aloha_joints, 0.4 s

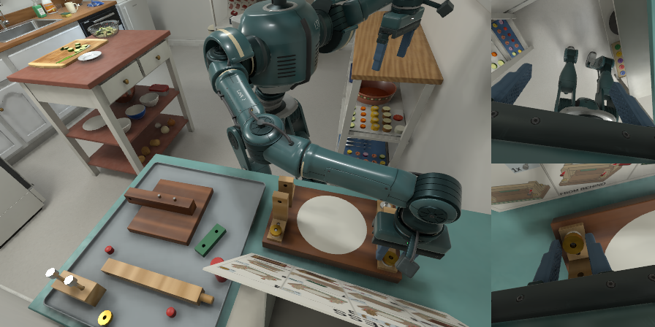R joints 82 21 -77 44 -102 91 -102, 629 -220 77, 0 2 -100, -82 -57 -1, 34. L joints 125 49 -91 124 -57 98 -103, 313 163 286, 0 0 -100, 0 -100 0, 110. Torso joints 414. Base. Camera 663 -563 613, -61 36 -70, 59 80 -10
[2.176, 0.847, -1.589, 2.161, -0.992, 1.703, -1.792, 1.00, 1.429, 0.361, -1.340, 0.771, -1.774, 1.593, -1.781, 0.31, 0.414, 0.000, 0.000, 0.000]

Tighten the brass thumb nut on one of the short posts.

[2.176, 0.847, -1.589, 2.160, -0.992, 1.703, -1.792, 1.00, 1.428, 0.360, -1.340, 0.769, -1.775, 1.594, -1.783, 0.18, 0.414, 0.000, 0.000, 0.000]
